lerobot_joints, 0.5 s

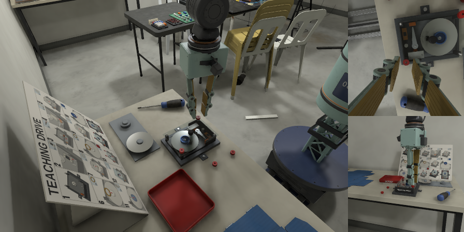R joints 16 47 98 0 35 90, 812 -226 871, 0 0 -100, 96 -28 0, 31. Torso joints 130. Base. Camera 1180 197 1360, -39 -62 -68, -84 55 -3
{"j1.pos": 16.1, "j2.pos": 47.0, "j3.pos": 97.9, "j4.pos": 0.0, "j5.pos": 35.0, "j6.pos": 89.9, "grip.pos": 17, "t1.pos": 129.9, "forward.pos": 0.0, "left.pos": 0.0, "turn_left.pos": 0.0}

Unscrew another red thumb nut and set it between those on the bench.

{"j1.pos": 16.0, "j2.pos": 48.2, "j3.pos": 97.9, "j4.pos": -0.1, "j5.pos": 33.8, "j6.pos": 90.1, "grip.pos": 17, "t1.pos": 129.9, "forward.pos": -0.1, "left.pos": 0.1, "turn_left.pos": 0.0}
